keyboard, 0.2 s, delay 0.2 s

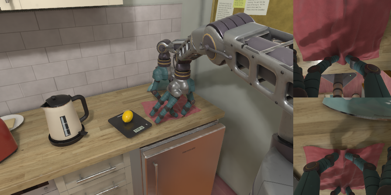R 99 611 1111, 0 100 1, 93 0 36, 22, tips 0 -27 232, 37 164 207, 0 23 235, -37 164 206. L 179 611 918, 0 100 4, 93 -2 37, 23, tips 0 27 232, 37 -164 207, 0 -24 234, -37 -164 207. Camera 640, -1 48 88, 100 3 0

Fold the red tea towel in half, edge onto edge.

R> x13 thumb 0 1 0 middle 0 -3 0 L> x13 thumb 0 -3 0 middle 0 3 -1
